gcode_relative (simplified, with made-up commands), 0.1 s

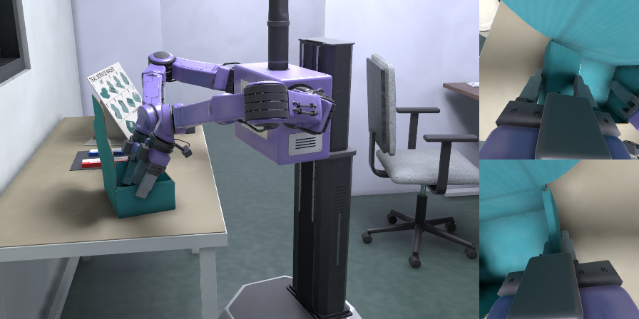R 501 -124 23, 43 -1 -90, 0 -100 1, 13. L 503 88 74, 45 -18 -87, -1 -98 19, 62. Base. Camera 758 1451 585, -35 -88 -31, -93 38 -2

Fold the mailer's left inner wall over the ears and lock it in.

T1 G91 G1 X0.0 Y0.0 Z0.0 A0.0 B0.0 C0.0 S6.1
T2 G91 G1 X0.3 Y2.5 Z-7.5 A2.1 B-0.2 C0.1 S52.3
